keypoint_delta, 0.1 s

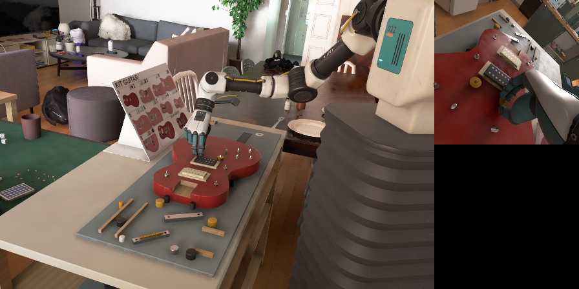R -11 536 1172, 0 100 1, -27 1 -96, 14, tips 15 33 124, 24 62 125, 6 61 125, -9 40 60, -21 41 54. Base. Camera 604, 3 40 92, 100 -9 0

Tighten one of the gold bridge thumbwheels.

R502501500503499483495499517t501514496i498491497m500492497r500501497l500500498 B500500500
